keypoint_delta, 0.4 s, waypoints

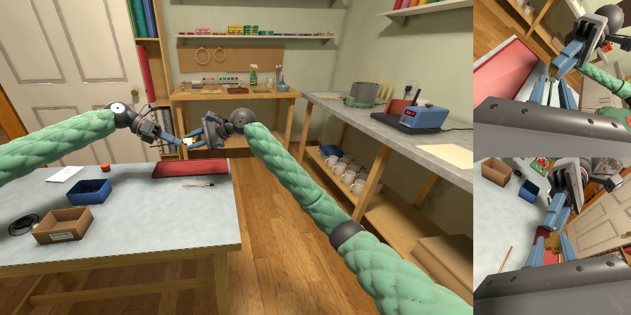R -169 302 636, -91 40 9, -24 -70 67, 30. L -208 304 632, 87 49 2, 30 -51 -81, 26. Camera 463, 0 50 87, 100 0 0

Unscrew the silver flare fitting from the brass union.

R486474538521507443531572416 L521493446462551602458475609
